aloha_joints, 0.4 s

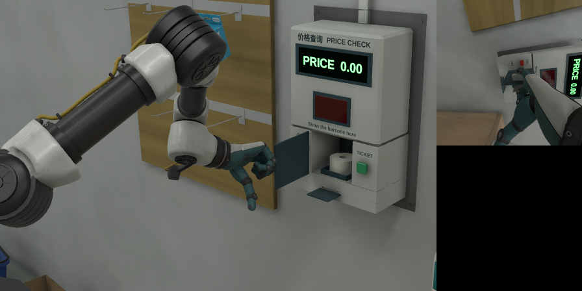R joints -31 131 101 -133 60 -106, 438 -570 1072, -14 -67 -73, 89 -40 20, 96, tips 15 -36 106, 27 143 97, 5 40 64, -10 38 58, -18 30 65. Torso joints 373. Camera -823 -523 1612, 94 4 -33, 3 -100 -4
[-0.549, 2.293, 1.764, -2.325, 1.041, -1.844, 1.00, 0.015, -0.036, 0.106, 0.027, 0.143, 0.097, 0.005, 0.040, 0.064, -0.010, 0.038, 0.058, -0.018, 0.030, 0.065, 0.373]

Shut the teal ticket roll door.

[-0.569, 2.172, 1.724, -2.494, 1.167, -1.844, 1.00, 0.015, -0.036, 0.106, 0.026, 0.143, 0.097, 0.005, 0.040, 0.064, -0.010, 0.037, 0.059, -0.019, 0.034, 0.059, 0.372]
